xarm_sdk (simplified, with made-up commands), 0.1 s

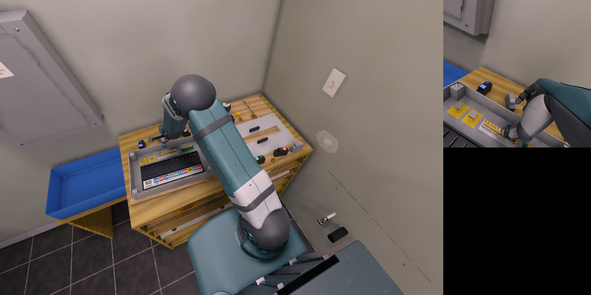R 652 185 144, 7 30 -95, 99 -11 4, 35, tips 15 13 124, 16 82 126, 6 43 75. Base. Head -24 54. Camera 7 143 870, 54 -24 -81, -41 -91 0
arm.set_servo_cartesian([651.7, 185.2, 144.4, 177.8, -17.5, 84.4])
arm.set_gripper_position(309)
arm.move_thumb(15.0, 12.5, 124.4)
arm.move_index(15.5, 81.7, 125.6)
arm.move_middle(5.7, 43.1, 74.6)
base.move(0.0, 0.0, 0.0)
head.move(-24.4, 53.9)

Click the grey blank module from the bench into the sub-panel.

arm.set_servo_cartesian([662.7, 185.1, 204.1, 177.7, -14.8, 87.0])
arm.set_gripper_position(323)
arm.move_thumb(15.2, 10.9, 124.3)
arm.move_index(15.5, 82.6, 125.6)
arm.move_middle(5.7, 43.1, 74.7)
base.move(-0.1, 0.0, 0.0)
head.move(-24.3, 53.9)
